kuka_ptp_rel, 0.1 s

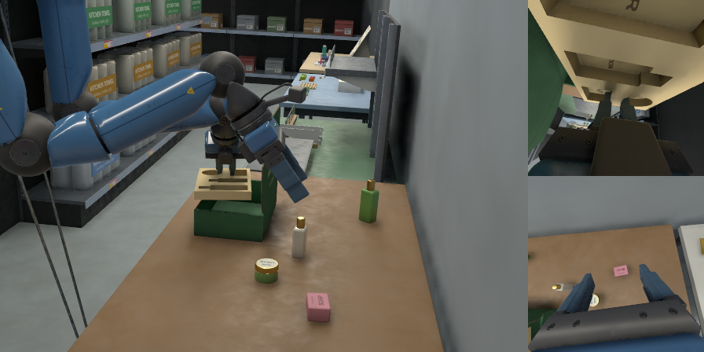R joints -28 17 99 -12 -81 -163, 605 14 244, 59 9 -80, 16 -99 1, 80. L joints 17 -4 103 -35 -94 -97, 370 438 118, -12 57 -82, -97 -23 -2, 19. Torso joints 788. Base. Camera 727 -951 573, -18 93 -31, 98 20 4

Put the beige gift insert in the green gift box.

L: PTP_REL {A1 0.89, A2 0.77, A3 -1.93, A4 -0.16, A5 2.91, A6 -2.50}
L: GRIP(16.3)
